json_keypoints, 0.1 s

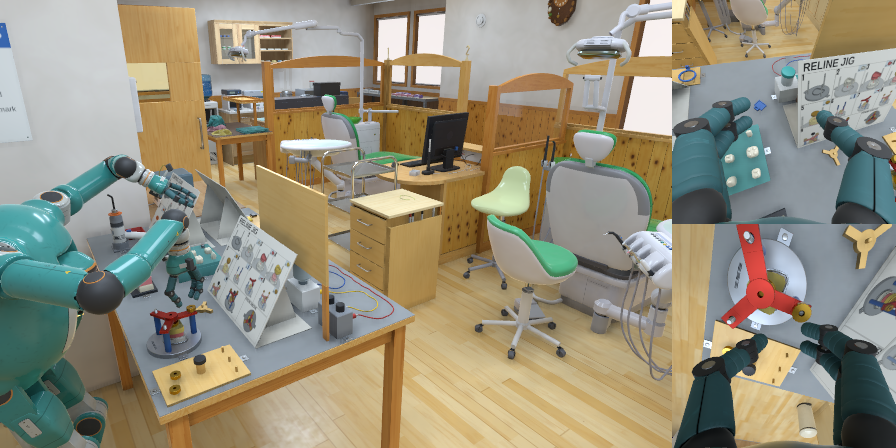R 457 -178 142, 2 0 -100, 73 68 1, 36, tips 0 -27 145, 12 26 146, -12 26 147. L 484 215 314, 82 -5 -57, -3 -100 5, 73, tips 0 46 145, 12 -45 147, -12 -44 147. Base. Camera 549 -1422 801, 26 90 -35, 96 -28 -1
{"right": {"points": [455.4, -178.3, 262.2, 436.7, -197.2, 141.9, 477.8, -159.0, 142.6], "thumb": [0.0, -27.1, 145.3], "index": [11.5, 26.5, 146.2], "middle": [-11.5, 25.9, 146.7]}, "left": {"points": [385.8, 221.8, 382.0, 482.8, 169.0, 316.1, 485.6, 261.6, 311.2], "thumb": [0.0, 45.6, 145.4], "index": [11.5, -44.5, 146.7], "middle": [-11.5, -44.1, 146.6]}, "base": [0.0, 0.0, 0.000]}

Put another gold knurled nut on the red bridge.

{"right": {"points": [446.3, -226.5, 250.2, 434.2, -251.6, 130.1, 461.3, -201.8, 130.4], "middle": [-11.5, 26.7, 146.6]}, "left": {"points": [385.8, 221.1, 381.8, 482.8, 168.0, 315.8, 485.5, 261.5, 311.0], "thumb": [0.0, 46.4, 145.4], "index": [11.5, -45.4, 146.7], "middle": [-11.5, -44.4, 146.6]}, "base": [-0.1, 0.0, 0.000]}
